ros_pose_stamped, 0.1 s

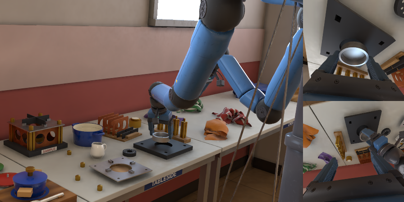R 570 -158 264, 48 12 -87, -26 97 0, 94. L 634 -54 76, 20 -31 -93, 85 53 0, 78. Base. Camera -689 995 613, 78 -58 -23, -58 -81 7
right_pose: {position: {x: 0.5695, y: -0.1578, z: 0.2639}, orientation: {x: -0.125, y: 0.958, z: 0.032, w: 0.256}}
right_gripper: {position: 0.0940}
left_pose: {position: {x: 0.6336, y: -0.0544, z: 0.0761}, orientation: {x: 0.477, y: 0.859, z: -0.091, w: 0.166}}
left_gripper: {position: 0.0780}
base: {forward: 0.0000, left: 0.0000, turn_left: 0.000}

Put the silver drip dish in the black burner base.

right_pose: {position: {x: 0.5693, y: -0.1574, z: 0.2641}, orientation: {x: -0.125, y: 0.958, z: 0.031, w: 0.257}}
left_pose: {position: {x: 0.6319, y: -0.0672, z: 0.0619}, orientation: {x: 0.498, y: 0.846, z: -0.096, w: 0.165}}
left_gripper: {position: 0.0680}
